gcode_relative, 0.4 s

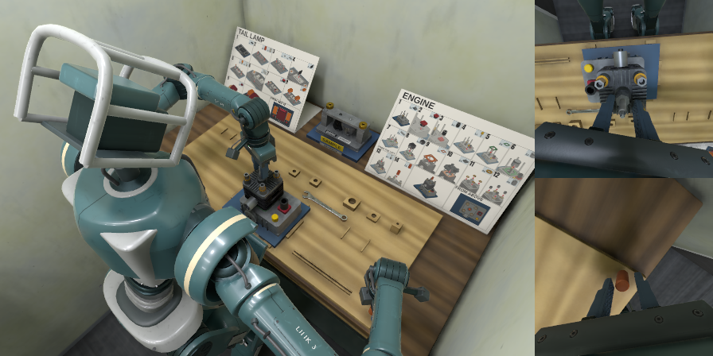R 274 -454 43, 0 0 -100, -72 -69 0, 35. L 347 -18 213, 0 0 -100, 29 96 0, 30. Base. Camera -92 -494 947, 45 46 -77, 66 -75 -7

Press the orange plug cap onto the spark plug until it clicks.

T1 G91 G1 X0.4 Y-0.1 Z-0.6
T2 G91 G1 X1.3 Y3.8 Z38.4
